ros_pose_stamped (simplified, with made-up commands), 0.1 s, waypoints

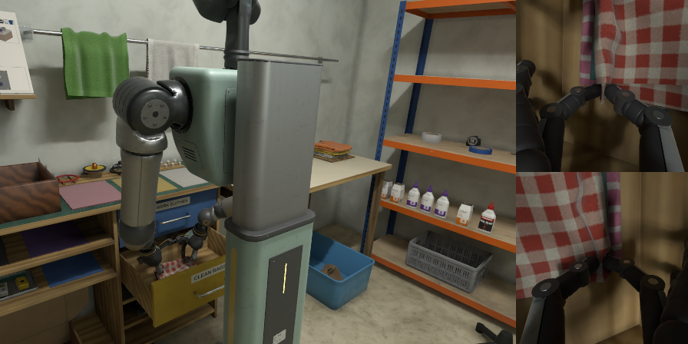R 528 -118 465, 36 24 -90, 93 0 37, 3, tips 0 -12 144, 23 91 138, 0 9 146, -23 89 140. L 522 12 464, 35 -39 -85, -93 -1 -38, 2, tips 0 12 144, 23 -79 145, 0 -7 145, -23 -89 140. Base. Camera -673 553 1286, 71 -64 -29, -65 -76 6
right_pose: {position: {x: 0.5283, y: -0.1183, z: 0.4645}, orientation: {x: 0.672, y: 0.706, z: 0.216, w: 0.049}}
right_gripper: {position: 0.0033}
right_thumb: {thumb_x: 0.0000, thumb_y: -0.0123, thumb_z: 0.1444}
right_index: {index_x: 0.0230, index_y: 0.0912, index_z: 0.1381}
right_middle: {middle_x: 0.0000, middle_y: 0.0087, middle_z: 0.1456}
right_ring: {ring_x: -0.0230, ring_y: 0.0889, ring_z: 0.1398}
left_pose: {position: {x: 0.5221, y: 0.0123, z: 0.4638}, orientation: {x: 0.658, y: -0.702, z: 0.273, w: 0.005}}
left_gripper: {position: 0.0016}
left_thumb: {thumb_x: 0.0000, thumb_y: 0.0120, thumb_z: 0.1441}
left_index: {index_x: 0.0230, index_y: -0.0789, index_z: 0.1445}
left_middle: {middle_x: 0.0000, middle_y: -0.0074, middle_z: 0.1449}
left_ring: {ring_x: -0.0230, ring_y: -0.0886, ring_z: 0.1403}
base: {forward: 0.0000, left: 0.0000, turn_left: 0.000}

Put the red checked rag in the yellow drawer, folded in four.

right_pose: {position: {x: 0.5326, y: -0.1194, z: 0.4665}, orientation: {x: 0.669, y: 0.704, z: 0.229, w: 0.062}}
right_gripper: {position: 0.0134}
right_thumb: {thumb_x: 0.0000, thumb_y: -0.0173, thumb_z: 0.1444}
right_index: {index_x: 0.0230, index_y: 0.1022, index_z: 0.1291}
right_middle: {middle_x: 0.0000, middle_y: 0.0157, middle_z: 0.1466}
right_ring: {ring_x: -0.0230, ring_y: 0.0997, ring_z: 0.1319}
left_pose: {position: {x: 0.5234, y: 0.0139, z: 0.4638}, orientation: {x: 0.651, y: -0.702, z: 0.290, w: -0.013}}
left_gripper: {position: 0.0107}
left_thumb: {thumb_x: 0.0000, thumb_y: 0.0170, thumb_z: 0.1451}
left_index: {index_x: 0.0230, index_y: -0.0969, index_z: 0.1335}
left_middle: {middle_x: 0.0000, middle_y: -0.0144, middle_z: 0.1469}
left_ring: {ring_x: -0.0230, ring_y: -0.1016, ring_z: 0.1303}
base: {forward: -0.0003, left: 0.0007, turn_left: 0.001}
